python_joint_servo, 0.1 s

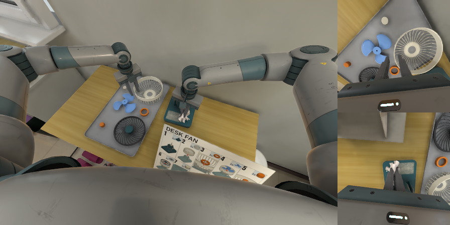R joints 80 22 -105 114 -105 77 119, 468 -37 894, -3 1 -100, 40 92 -1, 5. L joints 76 45 -96 100 77 -76 100, 596 262 885, 0 0 -100, 68 -74 0, 32. Torso joints 803. Base. Head 6 60. Camera 123 9 1510, 49 5 -87, 10 -99 0
right.servo_j([1.390, 0.380, -1.824, 1.995, -1.834, 1.344, 2.073])
right.gripper.move(0.005)
left.servo_j([1.325, 0.777, -1.678, 1.738, 1.338, -1.324, 1.742])
left.gripper.move(0.032)
torso.move(0.803)
base.move(0.000, 0.000, 0.000)
head.move(0.101, 1.052)

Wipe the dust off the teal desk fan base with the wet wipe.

right.servo_j([1.319, 0.351, -1.865, 1.924, -1.934, 1.310, 2.069])
right.gripper.move(0.006)
